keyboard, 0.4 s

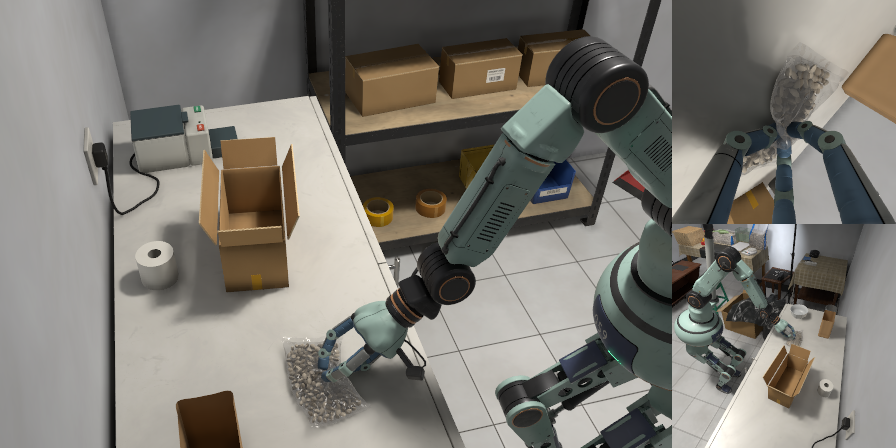R -19 948 728, -71 67 -21, -64 -74 -19, 6, tips 0 -9 148, 10 7 148, -11 6 148. Camera 973, -1 66 76, 100 1 0

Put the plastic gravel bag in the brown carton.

> a4 r20 s1 x6 thumb 0 1 1 index 0 -1 1 middle 1 -1 0
